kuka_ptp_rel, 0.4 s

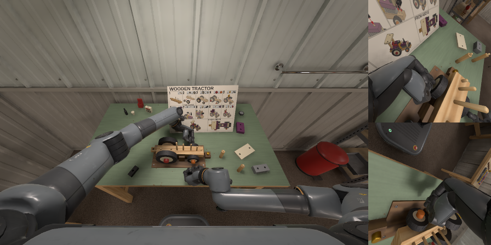R joints 23 56 -85 125 -1 -40 -58, 374 -40 867, 83 17 -54, -51 62 -60, 0, tips 24 44 81, 23 47 124, 6 44 75, -13 40 67. L joints 54 15 -60 47 100 -66 6, 522 -44 859, -77 -29 -57, -60 62 50, 0, tips 23 -44 81, 23 -47 124, 6 -44 75, -13 -40 67. Torso joints 777. Base. Head 0 50. Camera 127 0 1527, 64 0 -77, 0 -100 0

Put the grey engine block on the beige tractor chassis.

R: PTP_REL {A1 0.00, A2 0.49, A3 -0.06, A4 1.32, A5 -0.07, A6 -0.85, A7 0.08}
L: PTP_REL {A1 1.70, A2 -1.05, A3 0.99, A4 -2.74, A5 0.37, A6 -1.46, A7 -0.80}
